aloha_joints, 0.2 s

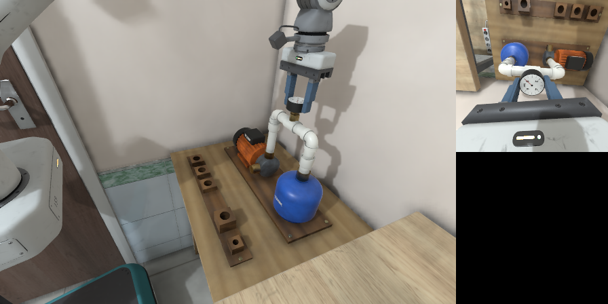R joints 14 48 60 0 72 167, 725 -169 320, 1 0 -100, 3 100 0, 48. Torso joints 548. Base. Camera 312 -488 514, 45 69 -57, 84 -54 1
[0.249, 0.831, 1.049, 0.000, 1.255, 2.918, 0.44, 0.548, 0.000, 0.000, 0.000]

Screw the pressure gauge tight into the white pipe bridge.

[0.248, 0.824, 1.060, -0.006, 1.244, 2.869, 0.58, 0.548, 0.000, 0.000, 0.000]
